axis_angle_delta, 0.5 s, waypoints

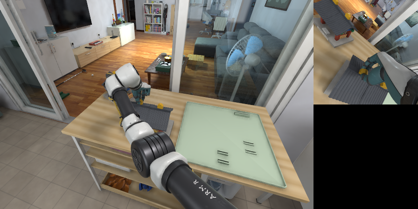R 705 -112 194, 0 -2 -100, 83 -56 1, 10, tips 15 34 124, 24 58 125, 6 59 125, -10 43 56, -22 42 51. Base. Camera 94 -26 630, 77 -22 -60, -27 -96 1

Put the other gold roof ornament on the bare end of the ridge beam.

position: 0.0 0.0 -0.3; gripper: 0.0; thumb: 0.0 1.0 -0.3; index: -0.1 -0.6 -0.2; middle: 0.0 -0.5 -0.2; ring: 0.0 0.0 0.0; little: 0.0 0.0 0.0
base: 0.0 0.0 0.0
